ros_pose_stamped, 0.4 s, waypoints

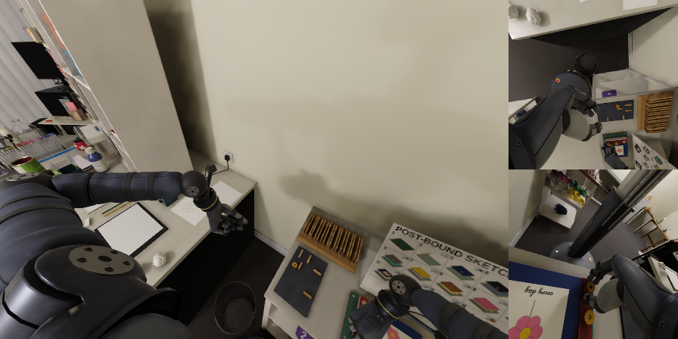R 356 -217 63, 0 1 -100, -89 45 0, 24, tips 15 27 124, 24 66 125, 7 67 125, -10 40 66, -22 39 59. L 389 235 305, 33 -81 -49, 19 -45 87, 17, tips 15 -31 125, 24 -62 126, 6 -63 125, -10 -40 66, -21 -39 60. Base. Camera 126 41 810, 67 37 -64, 48 -88 0
right_pose: {position: {x: 0.3559, y: -0.2169, z: 0.0634}, orientation: {x: -0.524, y: 0.852, z: 0.002, w: 0.004}}
right_gripper: {position: 0.0241}
right_thumb: {thumb_x: 0.0150, thumb_y: 0.0273, thumb_z: 0.1241}
right_index: {index_x: 0.0241, index_y: 0.0661, index_z: 0.1249}
right_middle: {middle_x: 0.0066, middle_y: 0.0666, middle_z: 0.1251}
right_ring: {ring_x: -0.0097, ring_y: 0.0399, ring_z: 0.0663}
right_little: {little_x: -0.0216, little_y: 0.0393, little_z: 0.0595}
left_pose: {position: {x: 0.3888, y: 0.2353, z: 0.3049}, orientation: {x: 0.846, y: 0.168, z: 0.098, w: 0.496}}
left_gripper: {position: 0.0166}
left_thumb: {thumb_x: 0.0148, thumb_y: -0.0309, thumb_z: 0.1246}
left_index: {index_x: 0.0240, index_y: -0.0623, index_z: 0.1256}
left_middle: {middle_x: 0.0064, middle_y: -0.0627, middle_z: 0.1250}
left_ring: {ring_x: -0.0095, ring_y: -0.0403, ring_z: 0.0663}
left_little: {little_x: -0.0210, little_y: -0.0388, little_z: 0.0599}
base: {forward: 0.0000, left: 0.0000, turn_left: 0.000}

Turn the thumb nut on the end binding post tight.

right_pose: {position: {x: 0.3560, y: -0.2170, z: 0.0634}, orientation: {x: -0.793, y: 0.609, z: 0.001, w: 0.002}}
right_gripper: {position: 0.0161}
right_thumb: {thumb_x: 0.0150, thumb_y: 0.0314, thumb_z: 0.1241}
right_index: {index_x: 0.0241, index_y: 0.0621, index_z: 0.1249}
right_middle: {middle_x: 0.0066, middle_y: 0.0616, middle_z: 0.1251}
right_ring: {ring_x: -0.0097, ring_y: 0.0399, ring_z: 0.0659}
right_little: {little_x: -0.0213, little_y: 0.0385, little_z: 0.0588}
left_pose: {position: {x: 0.3882, y: 0.2352, z: 0.3047}, orientation: {x: 0.846, y: 0.167, z: 0.098, w: 0.497}}
left_gripper: {position: 0.0165}
left_thumb: {thumb_x: 0.0155, thumb_y: -0.0315, thumb_z: 0.1238}
left_index: {index_x: 0.0240, index_y: -0.0622, index_z: 0.1256}
left_middle: {middle_x: 0.0064, middle_y: -0.0628, middle_z: 0.1250}
left_ring: {ring_x: -0.0095, ring_y: -0.0404, ring_z: 0.0664}
left_little: {little_x: -0.0208, little_y: -0.0388, little_z: 0.0599}
